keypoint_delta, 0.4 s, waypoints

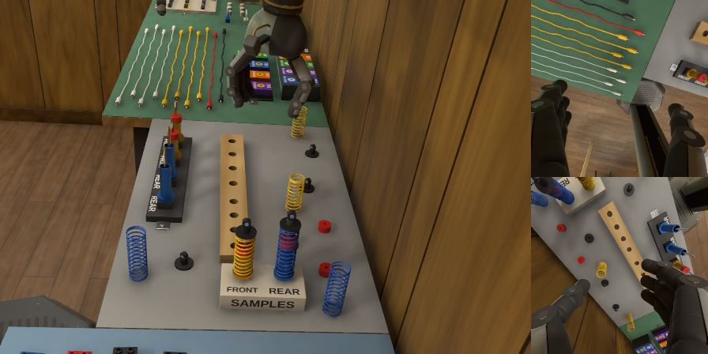R 32 383 801, -7 100 2, -92 -8 38, 67, tips 0 -49 145, 23 37 147, 0 36 146, -23 36 147. L -217 372 1265, 0 100 0, 27 0 -96, 126, tips 0 76 145, 23 -74 147, 0 -74 147, -23 -74 147. Base. Camera 1451, 5 55 83, 100 -8 0

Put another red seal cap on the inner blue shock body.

R566545491468499477547503535t500507500i500497500m500497500r500496500 L499500500 B500500500
